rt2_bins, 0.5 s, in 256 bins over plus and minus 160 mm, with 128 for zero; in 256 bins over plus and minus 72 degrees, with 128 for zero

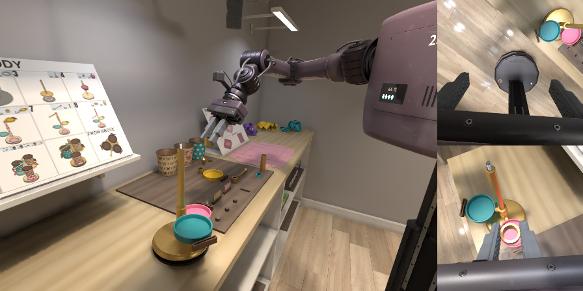R 507 -199 282, 55 39 -74, 57 -82 0, 25. L 499 117 521, 0 0 -100, 0 -100 0, 110. Base. Camera 557 398 443, -12 -95 -29, -99 12 4

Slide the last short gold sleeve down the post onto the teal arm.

0 159 168 157 129 128 140 255 128 128 128 128 128 128 0 128 128 128
